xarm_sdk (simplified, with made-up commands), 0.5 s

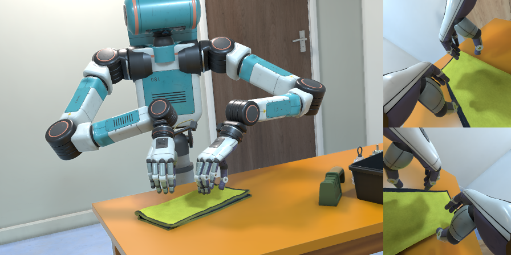R 508 -9 61, 9 2 -100, 99 -13 8, 50, tips 15 15 122, 21 80 123, 4 80 122, -13 81 119, -28 82 106. L 549 100 59, 11 -6 -99, -57 82 -11, 50, tips 15 -15 122, 21 -80 123, 4 -80 123, -12 -81 120, -28 -82 106. Camera 1951 49 507, -98 1 -20, 3 99 -10
right.set_servo_cartesian([507.6, -9.0, 60.9, 175.2, -1.7, 82.9])
right.set_gripper_position(457)
right.move_thumb(15.3, 14.9, 121.9)
right.move_index(20.7, 79.9, 122.8)
right.move_middle(4.3, 80.1, 122.3)
right.move_ring(-12.7, 80.7, 119.4)
right.move_little(-27.8, 82.1, 106.3)
left.set_servo_cartesian([549.3, 99.9, 59.3, -173.5, 3.3, -144.8])
left.set_gripper_position(458)
left.move_thumb(15.1, -14.9, 121.7)
left.move_index(20.9, -80.1, 123.0)
left.move_middle(4.0, -80.1, 122.7)
left.move_ring(-12.3, -81.0, 119.9)
left.move_little(-27.7, -82.2, 106.3)

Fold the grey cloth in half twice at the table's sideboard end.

right.set_servo_cartesian([490.3, 12.9, 51.0, 179.7, 0.3, 69.5])
right.set_gripper_position(455)
right.move_thumb(15.2, 15.2, 121.9)
right.move_ring(-12.8, 80.9, 119.4)
right.move_little(-27.7, 82.2, 106.4)
left.set_servo_cartesian([566.4, 87.1, 50.7, -179.8, 0.5, -160.6])
left.set_gripper_position(459)
left.move_thumb(15.0, -14.8, 121.7)
left.move_index(20.8, -80.1, 122.5)
left.move_middle(4.1, -80.9, 122.8)
left.move_little(-28.0, -82.2, 106.5)
